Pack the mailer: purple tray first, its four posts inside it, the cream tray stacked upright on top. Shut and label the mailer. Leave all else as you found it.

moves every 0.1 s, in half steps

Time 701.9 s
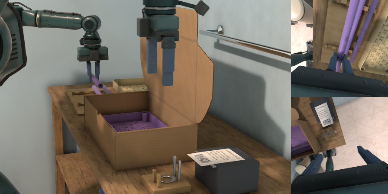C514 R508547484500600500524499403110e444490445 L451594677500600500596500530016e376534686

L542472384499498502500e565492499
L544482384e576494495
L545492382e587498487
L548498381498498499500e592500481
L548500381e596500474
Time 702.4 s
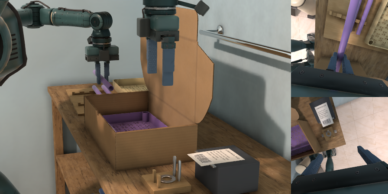C514 R508547484500600500524499403110e444490445 L463589646500600500595500531016e398532683

L547500383
L547500383
L547500383500498500500
L546500380
L545500382e594494428
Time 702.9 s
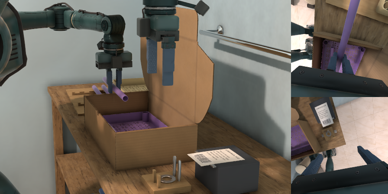C514 R508547484500600499524499403110e444490445 L475589614500600501595500532016e425533669

L546504384
L542518398498498499500
L535538412
L527562431
L519580447
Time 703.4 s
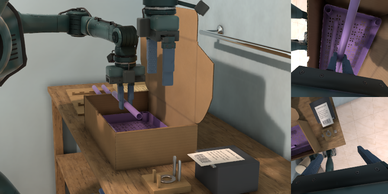C514 R508547484500600500524499403110e444490445 L485597588500600500594500533016e443537649

L513584464
L509576478
L505564489e503528486
L502552496e499520493
L500536500e500512496
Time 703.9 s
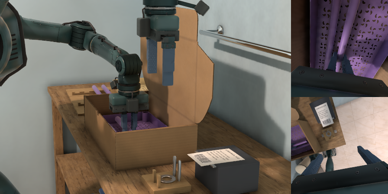C514 R508547484500600500524500403110e444490444 L487616582500600500594500533016e445546643

L499522502500500500510e499512497
L499510502500500500507e501504498
L499508502e500502500
Le500502500
hold
